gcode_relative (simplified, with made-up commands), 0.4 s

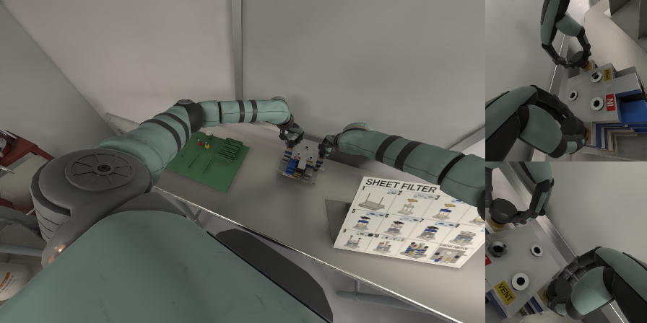R 592 -12 160, -1 -1 -100, 94 34 -1, 25, tips 13 21 104, 18 59 105, 3 60 105. L 570 120 160, 0 1 -100, -74 67 1, 26, tips 15 -21 104, 18 -59 105, 3 -60 105. Base. Head 33 54. Camera 58 42 673, 50 32 -81, 54 -84 0

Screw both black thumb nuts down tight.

T1 G91 G1 X0.6 Y0.2 Z0.1 A0.1 B-0.6 C-30.6 S11.0
T1 M100 (thumb) 0.0 -4.1 1.1
T1 M100 (index) 0.4 3.2 1.0
T1 M100 (middle) -0.1 2.0 0.6
T2 G91 G1 X0.0 Y0.9 Z0.4 A0.0 B-0.1 C-31.6 S10.7
T2 M100 (thumb) -1.0 5.6 1.7
T2 M100 (index) 0.7 -3.0 1.5
T2 M100 (middle) 0.4 -1.7 0.1
